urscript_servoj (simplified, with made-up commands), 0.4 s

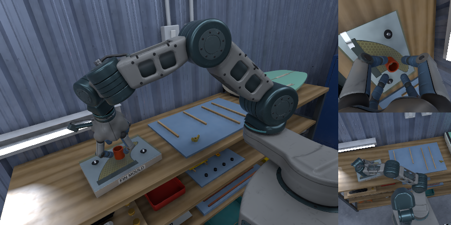R joints 20 -84 40 74 47 58 93, 555 279 90, 35 -18 -92, 27 -92 28, 54, tips 0 -36 158, 37 0 158, 0 37 158, -36 0 157. Torso joints 533. Base. Camera 27 457 445, 70 -56 -43, -66 -75 -10
servoj([0.3427, -1.4590, 0.6964, 1.2866, 0.8242, 1.0069, 1.6261])
rq_move(169)
set_thumb([0.000, -0.036, 0.158])
set_index([0.037, 0.000, 0.158])
set_middle([0.000, 0.037, 0.158])
set_ring([-0.036, 0.000, 0.157])
set_torso([0.533])
set_base([0.000, 0.000, 0.0000])

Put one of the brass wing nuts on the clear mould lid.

servoj([0.6671, -1.7292, 0.4082, 1.5953, 0.5843, 0.8744, 1.3967])
set_thumb([0.000, -0.037, 0.157])
set_index([0.037, 0.000, 0.157])
set_base([0.000, 0.000, 0.0003])
